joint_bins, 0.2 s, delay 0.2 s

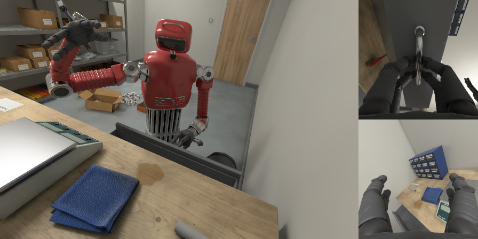R joints 58 75 20 128 -112 77 -33, 503 -429 480, 100 4 -7, 1 -91 -42, 126, tips 18 -74 147, 18 74 147, -18 74 147, -18 -74 147. L joints 24 4 -34 116 -144 34 -23, 553 -112 50, 62 -79 -2, 1 -2 100, 0, tips 18 5 146, 18 -4 144, -18 -3 144, -18 4 145. Torso joints 198. Camera 1092 -345 578, -78 35 -52, 34 93 12

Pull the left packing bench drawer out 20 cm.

129 129 127 128 129 128 128 255 128 128 128 128 128 128 128 128 128 128 128 128 128 129 128 129 128 128 129 1 128 128 128 128 128 128 128 128 128 128 128 128 127
